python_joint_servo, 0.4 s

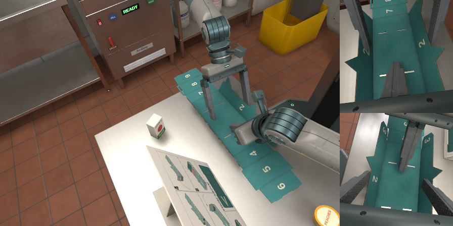R joints 80 40 -86 113 -94 61 -18, 569 -47 55, 9 50 -86, 100 -1 10, 128. L joints 70 34 -79 103 90 -59 -29, 587 4 18, 0 -60 -80, -100 1 -1, 0. Torso joints 643. Camera 895 316 692, -18 -58 -80, -88 46 -14
right.servo_j([1.399, 0.694, -1.504, 1.978, -1.648, 1.058, -0.322])
right.gripper.move(0.128)
left.servo_j([1.226, 0.601, -1.383, 1.793, 1.574, -1.035, -0.499])
left.gripper.move(0.000)
torso.move(0.643)

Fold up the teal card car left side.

right.servo_j([1.416, 0.702, -1.516, 1.997, -1.781, 1.013, -0.304])
left.servo_j([1.217, 0.592, -1.396, 1.781, 1.563, -1.036, -0.500])
